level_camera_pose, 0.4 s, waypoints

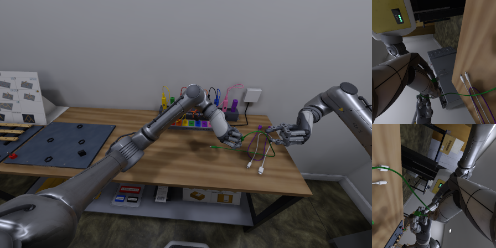R 314 368 338, -97 24 7, -8 0 -100, 15, tips 15 28 134, 16 73 136, 7 47 80, -11 44 71. L 212 406 349, 88 47 -6, 8 0 100, 3, tips 18 -38 122, 19 -65 123, 7 -49 68, -11 -46 60. Base. Head 4 42. Camera 556, 0 68 74, 100 0 0
R579592335403524507492500400015t500500500i500500500m500500500r500500500 L553601337588547494508500600003t500500500i500500500m500500500r500500500 B500500500 E500500

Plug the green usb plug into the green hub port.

L553601337588547494508500600000t500486494i502513494m500501501
